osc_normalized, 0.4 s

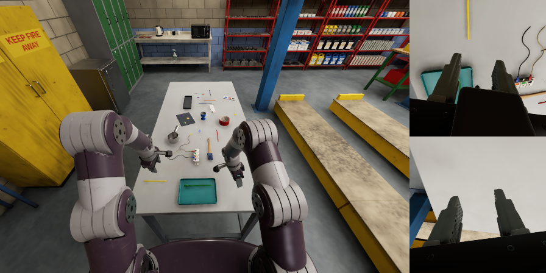R 441 -189 85, -10 -27 -96, 96 22 -16, 45. L 481 234 181, 23 3 -97, 96 -19 22, 45. Base. Camera 26 -2 807, 73 -2 -69, -3 -100 0

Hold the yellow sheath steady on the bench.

[0.073, -0.572, 0.217, -0.406, -0.096, 0.163, 0.04, 0.032, -0.001, -0.338, 0.189, 0.180, 0.169, 0.05, 0.000, 0.000, 0.000]
